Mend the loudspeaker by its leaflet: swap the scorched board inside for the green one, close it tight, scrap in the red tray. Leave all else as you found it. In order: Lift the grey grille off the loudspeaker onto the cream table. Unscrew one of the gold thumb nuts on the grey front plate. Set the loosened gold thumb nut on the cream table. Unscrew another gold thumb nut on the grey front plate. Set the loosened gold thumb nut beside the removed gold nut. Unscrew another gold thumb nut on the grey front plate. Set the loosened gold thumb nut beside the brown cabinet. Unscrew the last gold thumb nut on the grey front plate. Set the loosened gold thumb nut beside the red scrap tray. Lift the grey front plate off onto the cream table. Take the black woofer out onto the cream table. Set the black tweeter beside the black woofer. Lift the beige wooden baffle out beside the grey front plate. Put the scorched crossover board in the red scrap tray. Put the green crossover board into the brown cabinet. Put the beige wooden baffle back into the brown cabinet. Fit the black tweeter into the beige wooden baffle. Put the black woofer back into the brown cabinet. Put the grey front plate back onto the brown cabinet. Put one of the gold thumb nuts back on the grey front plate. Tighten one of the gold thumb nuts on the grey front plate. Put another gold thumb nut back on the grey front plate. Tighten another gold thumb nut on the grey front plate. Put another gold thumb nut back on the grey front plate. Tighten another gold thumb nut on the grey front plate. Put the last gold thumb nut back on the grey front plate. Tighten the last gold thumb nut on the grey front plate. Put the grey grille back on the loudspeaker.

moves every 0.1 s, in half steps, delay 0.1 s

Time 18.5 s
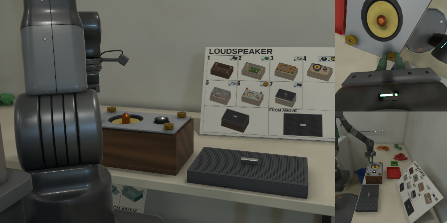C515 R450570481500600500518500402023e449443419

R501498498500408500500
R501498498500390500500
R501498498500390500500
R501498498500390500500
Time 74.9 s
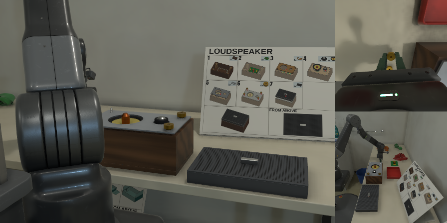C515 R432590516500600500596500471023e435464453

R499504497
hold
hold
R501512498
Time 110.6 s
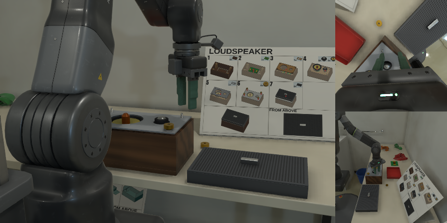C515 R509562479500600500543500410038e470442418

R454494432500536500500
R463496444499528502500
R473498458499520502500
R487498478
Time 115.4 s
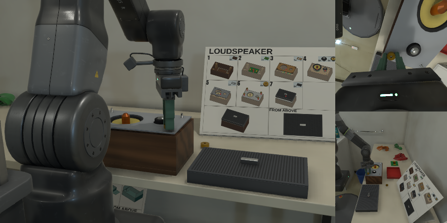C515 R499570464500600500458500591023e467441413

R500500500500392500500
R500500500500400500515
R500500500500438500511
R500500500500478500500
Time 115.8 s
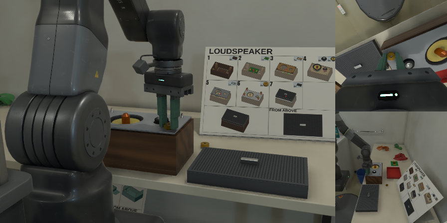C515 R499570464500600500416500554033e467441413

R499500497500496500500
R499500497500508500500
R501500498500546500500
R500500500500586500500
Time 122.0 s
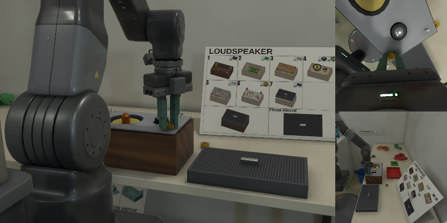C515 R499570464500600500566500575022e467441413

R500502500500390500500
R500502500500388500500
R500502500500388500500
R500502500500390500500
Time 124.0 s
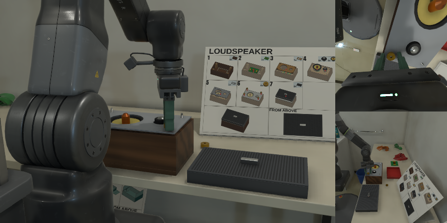C515 R499570464500600500514500599034e467441413

R500500500500610500500
R500500500500612500500
R498498499500612500500
R499500497500610500500
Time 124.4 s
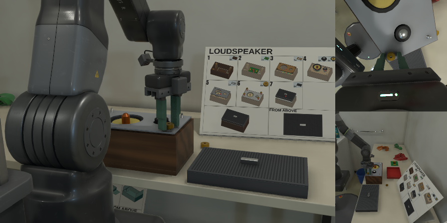C515 R499570464500600500582500557034e467441413

R501500498500610500500
R500500500500610500500
R500498500500610500500
R498498499500612500500
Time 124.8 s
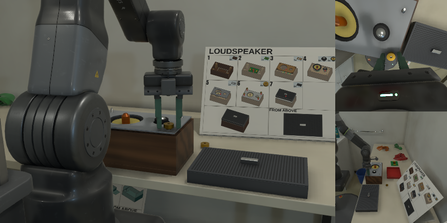C515 R499570464500600500598500479034e467441413

R499500497500612500500
R501500498500610500500
R501500498500610500500
R500500500500612500500
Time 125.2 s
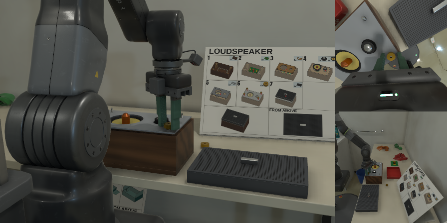C515 R499570464500600500551500414034e467441413

R498500499500612500500
R498498499500610500500
R501498498502610501500
R501500498502610501500
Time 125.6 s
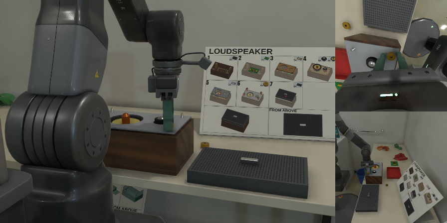C515 R499570464500600500462500407034e467441413

R500500500500610500500
R498500499500612500500
R498498499500612500500
R501498498500610500500
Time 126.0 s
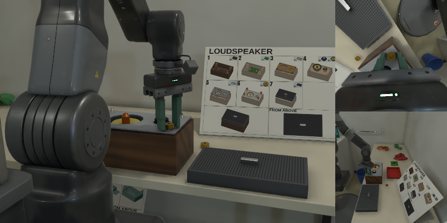C515 R499570464500600500406500465034e467441413

R500500500500602500500
R500500500500566500500
hold
hold
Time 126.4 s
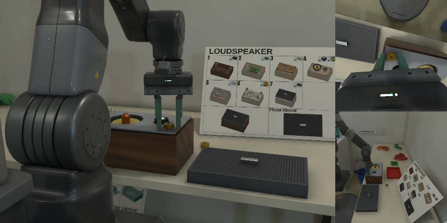C515 R499570464500600500400500503034e467441413

R499500497500500500466
hold
hold
R500498500
hold
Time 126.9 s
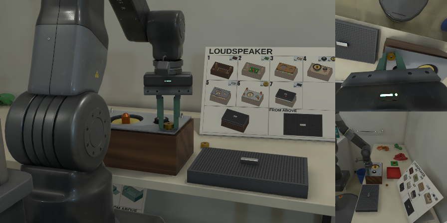C515 R499570464500600500400500504024e467441413

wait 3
R500498500500454500500
R500498500500408500500
R500498500500390500500
R500498500500390500500
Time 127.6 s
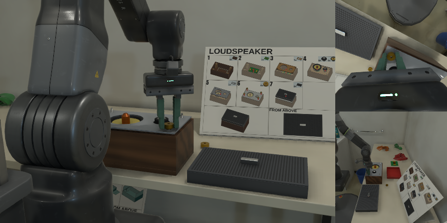C515 R499570464500600500412500452024e467441413

R500498500500390500500
R500498500500390500500
R500498500500388500500
R500498500500388500500
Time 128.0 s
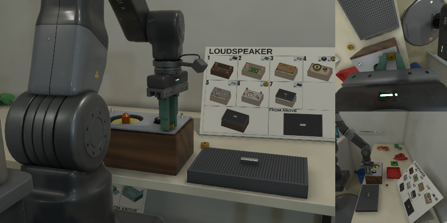C515 R499570464500600500475500403024e467441413

R500498500500390500500
R500498500500390500500
R500498500500388500500
R500498500500388500500
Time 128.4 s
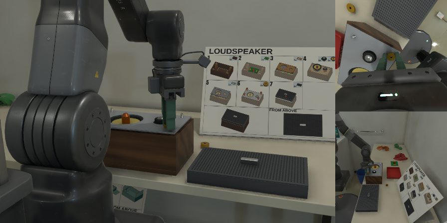C515 R499570464500600500545500411024e467441413

R500500500500390500500
R500500500500390500500
R500500500500388500500
R500500500500388500500
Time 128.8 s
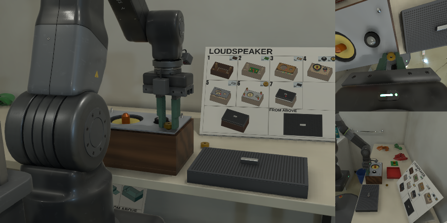C515 R499570464500600500598500483024e467441413

R500500500500390500500
R501500498500390500500
R501500498500390500500
R501500498500388500500
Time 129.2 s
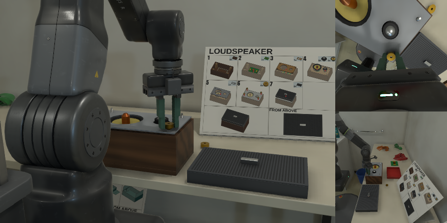C515 R499570464500600500580500560024e467441413

R500500500500388500500
R500500500500390500500
R500500500500390500500
R500500500500388500500
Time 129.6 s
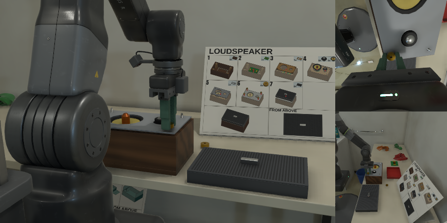C515 R499570464500600500521500598024e467441413

R500500500500388500500
R500500500500390500500
R500500500500390500500
R500500500500396500515
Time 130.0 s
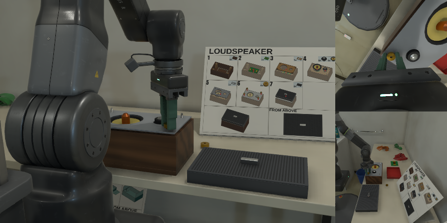C515 R499570464500600500434500575024e467441413

R500500500500434500510
R500500500500476500500
hold
R501500498500508500500
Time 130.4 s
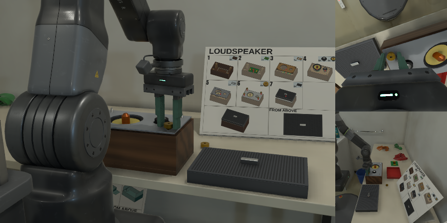C515 R499570464500600500415500553034e467441413

R499500497500546500500
R499500497500588500500
R500498500500606500500
R500498500500610500500
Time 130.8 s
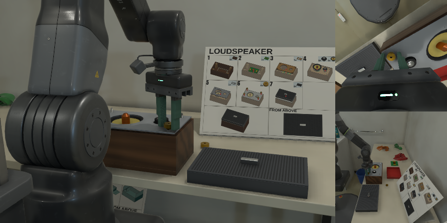C515 R499570464499600500454500589034e467441413

R498500499500612500500
R499500497498612499500
R501498498498610499500
R500498500500610500500
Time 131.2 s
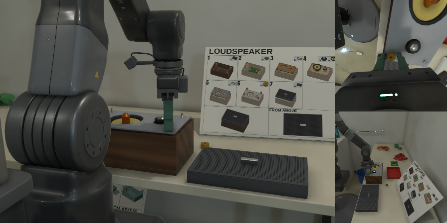C515 R499570464500600500534500594034e467441413

R500500500500610500500
R499500497500610500500
R501500498500612500500
R500500500500612500500
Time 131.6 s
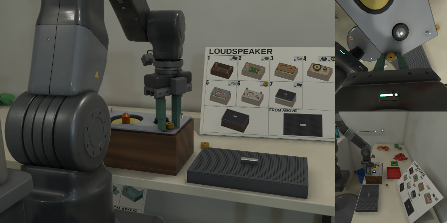C515 R499570464500600500592500540034e467441413

R500500500500610500500
R498498499500610500500
R499498497500612500500
R499500497500612500500
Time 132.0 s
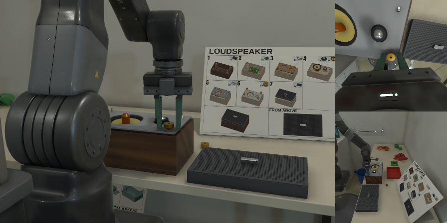C515 R499570464500600500595500469034e467441413

R500500500500610500500
R500500500500610500500
R500500500500610500500
R499498497500610500500
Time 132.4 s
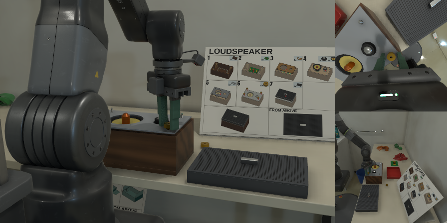C515 R499570464500600500533500406034e467441413

R499498497500612500500
R501500498500612500500
R500500500500610500500
R500500500500610500500
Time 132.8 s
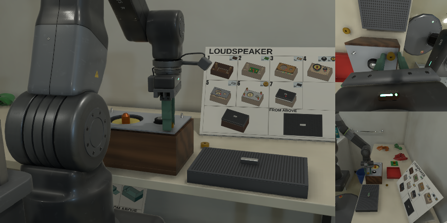C515 R499570464500600500462500407034e467441414

R498498499500612500500
R498498499500612500500
R500498500501610498500
R501500498501602498500
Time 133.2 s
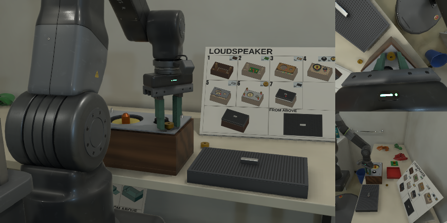C515 R499570464500600500403500475034e467441413

R499500497500566500500
hold
hold
R500500500500500500466
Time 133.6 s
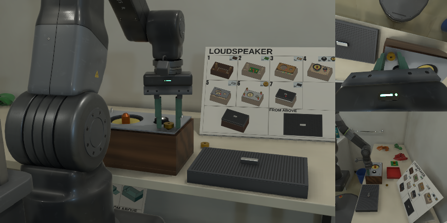C515 R499570464500600499400500504034e467441413

hold
hold
hold
hold
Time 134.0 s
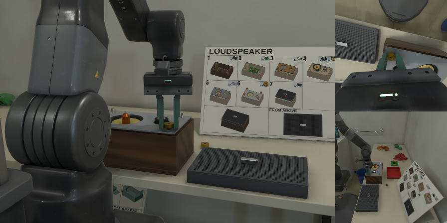C515 R499570464500600499400500504024e467441414

hold
R501498498500456500500
R501498498500414500500
R501498498500396500500
R501498498502394501500
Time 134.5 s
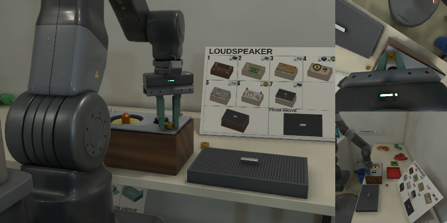C515 R499570464500600499416500446024e467441414

R501498498502396501500
R501498498500396500500
R501498498500396500500
R501498498500396500500
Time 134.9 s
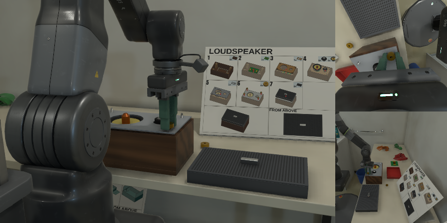C515 R499570464500600500468500405023e467441413

R501500498501396498500
R500500500500394500500
R500500500500394500500
R500500500500396500500
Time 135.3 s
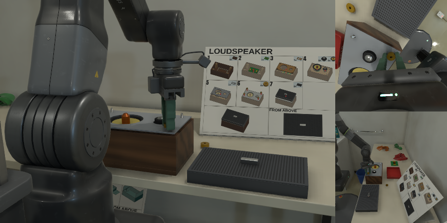C515 R499570464500600500543500410023e467441413

R500500500500396500500
R500500500500396500500
R500500500500396500500
R500500500500394500500
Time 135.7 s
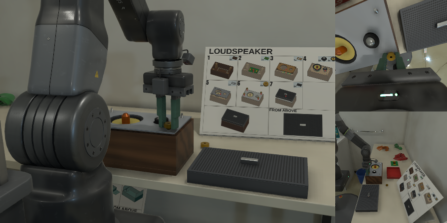C515 R499570464500600500594500466023e467441413

R500500500500394500500
R500500500500396500500
R500500500500396500500
R500500500500402500500
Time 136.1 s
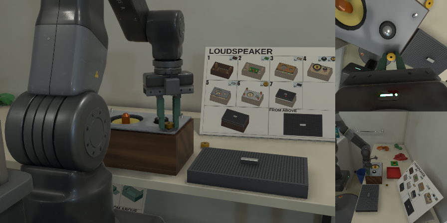C515 R499570464500600500591500542023e467441413

R500496500500438500500
R498492499
hold
R501498498500500500500
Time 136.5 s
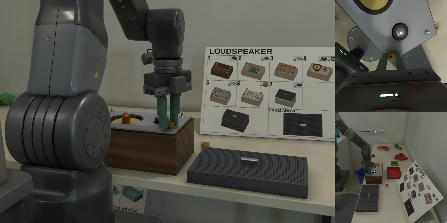C515 R499569464500600500576500565023e467441412

hold
hold
R500476500500504500500
R502456507500510500500
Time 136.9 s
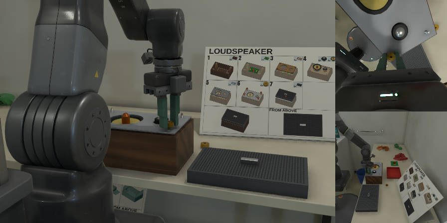C515 R499567464500600500577500564023e466440411

R511458534500522500500
R523476561500532500500
R531492579500536500500
R533500584500536500500
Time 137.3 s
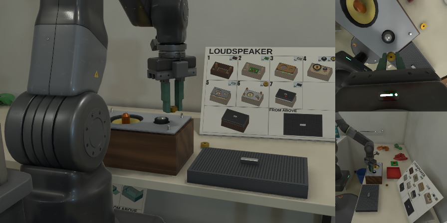C515 R505561478500600500590500544023e468442416

R531502584502536501500
R531502584502536501500
R531506584500536500500
R530516581500536500500
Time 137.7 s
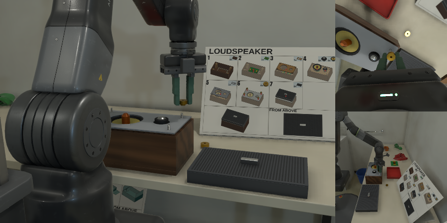C515 R511562494499600499598501521023e473448430

R526536569503536499500
R521556554503536499500
R518570545501536498500
R517576542501536498500
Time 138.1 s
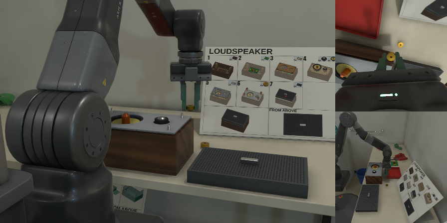C515 R516576508500600499600500491023e478457445

R515576541502534501500
R514572537502534501500
R511556529500528500500
R508540520501518498500
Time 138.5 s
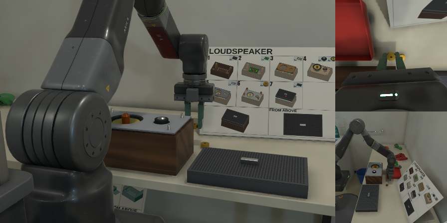C515 R519590516500600499595500469023e482468457

R503520510503510499500
hold
hold
hold
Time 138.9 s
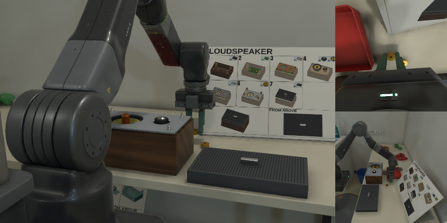C515 R519591517500600501594500466023e483470459

hold
R499512497
R499526496
R499528496
R499520497500500500514
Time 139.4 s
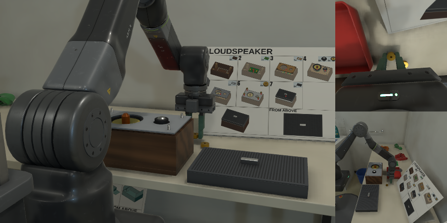C515 R519596516500600500594500466023e484472460

R498510499500500500512
hold
hold
hold
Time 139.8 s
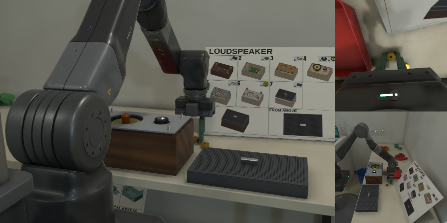C515 R519597516500600500594500466035e484473461

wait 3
R499476497500500500522
R497450497
R480430491
R460422486
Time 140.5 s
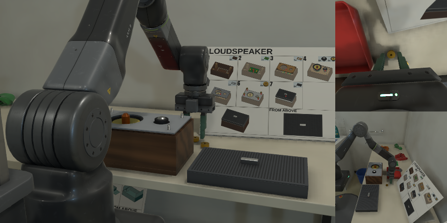C515 R518589516500600500594500466035e481468457

R442420479
R434422476
R430424475
R429428474
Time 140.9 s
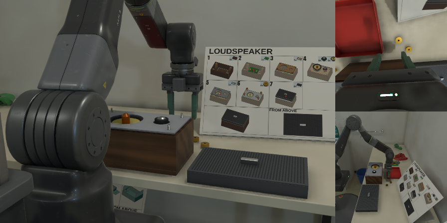C515 R506574512500600500594500466057e472456445

R421440471
R413454469
R408470467
R404482465
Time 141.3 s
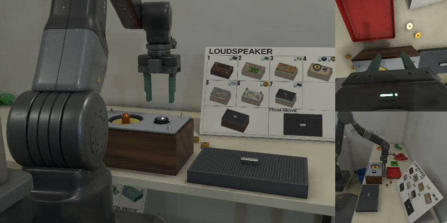C515 R486562505500600500594500466057e463448434

R402488465
R403488463
R407488464
R413488469
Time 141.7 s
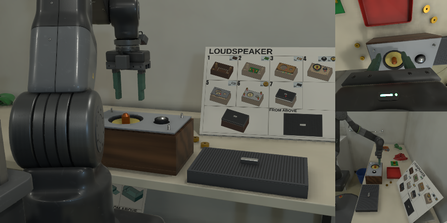C515 R465559498501600500594500466057e455444425

R434490476
R456494482
R478496490
hold
